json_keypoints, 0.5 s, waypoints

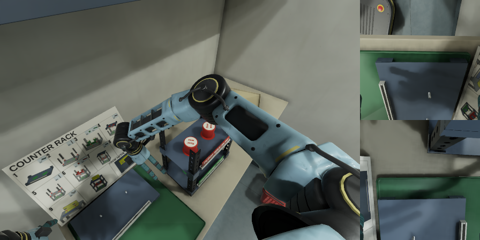R 520 -120 988, 5 -19 -98, -95 -30 1, 112, tips 19 -92 115, 19 95 112, -19 79 125, -19 -75 127. L 402 219 978, 6 -21 -98, 95 30 -1, 112, tips 19 92 115, 19 -92 115, -19 -77 126, -19 77 126. Base. Head -32 44. Camera 125 -43 1612, 61 -38 -70, -53 -85 0
{"right": {"points": [514.5, -97.4, 1105.9, 583.0, -100.3, 987.4, 457.4, -140.1, 989.0], "thumb": [18.5, -92.0, 115.4], "index": [18.6, 95.3, 112.1], "middle": [-18.6, 78.6, 125.1], "ring": [-18.6, -75.1, 126.9]}, "left": {"points": [394.9, 244.7, 1094.6, 464.8, 239.3, 977.1, 339.3, 199.4, 978.0], "thumb": [18.6, 91.8, 114.9], "index": [18.6, -91.7, 115.4], "middle": [-18.6, -76.8, 125.7], "ring": [-18.6, 77.2, 126.0]}, "base": [0.0, 0.0, 0.000], "head": [-0.557, 0.770]}

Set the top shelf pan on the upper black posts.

{"right": {"points": [516.4, -99.6, 1096.7, 586.3, -102.3, 979.0, 461.2, -143.3, 979.3], "thumb": [18.5, -91.7, 115.5], "index": [18.6, 95.1, 112.4], "middle": [-18.6, 78.7, 125.5], "ring": [-18.6, -75.0, 127.3]}, "left": {"points": [395.8, 241.7, 1087.1, 466.5, 236.6, 970.0, 341.3, 195.6, 970.2], "thumb": [18.6, 91.4, 115.5], "index": [18.6, -91.8, 115.3], "middle": [-18.6, -76.4, 125.7], "ring": [-18.6, 77.4, 125.9]}}
